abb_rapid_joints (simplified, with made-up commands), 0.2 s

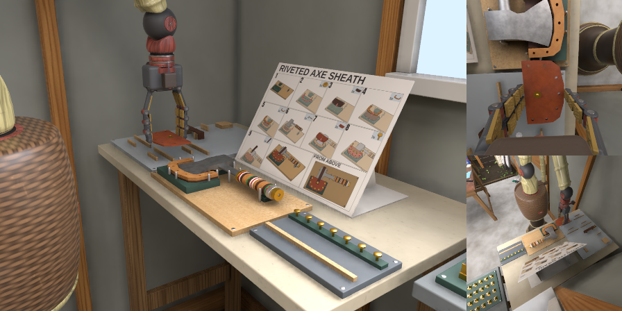R joints -11 9 37 107 1 27 103, 478 87 80, 0 1 -100, -100 6 0, 79. Torso joints 284. Base. Camera -28 -859 371, 58 75 -32, 79 -61 0
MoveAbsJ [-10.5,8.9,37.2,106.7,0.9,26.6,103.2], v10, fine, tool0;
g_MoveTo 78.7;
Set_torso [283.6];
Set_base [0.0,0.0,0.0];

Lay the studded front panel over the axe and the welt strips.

MoveAbsJ [-4.0,7.6,37.6,108.3,-0.1,26.3,97.6], v300, fine, tool0;
g_MoveTo 72.9;
Set_base [0.0,0.1,0.0];
